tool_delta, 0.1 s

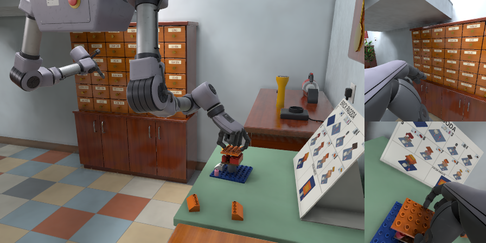R 179 402 995, 2 100 0, 85 -1 -53, 34, tips 15 13 115, 24 80 116, 5 43 66, -12 41 60, -27 39 54. L -463 202 1651, 38 75 54, 53 30 -79, 96, tips 15 12 123, 26 -105 124, 5 -106 125, -16 -106 122, -40 -102 103. Base. Camera 496, 0 29 96, 100 1 0

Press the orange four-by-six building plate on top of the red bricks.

R500500500500500500485t500505499i500494499m500501498r500501498l500501499 L500500500 B500500500
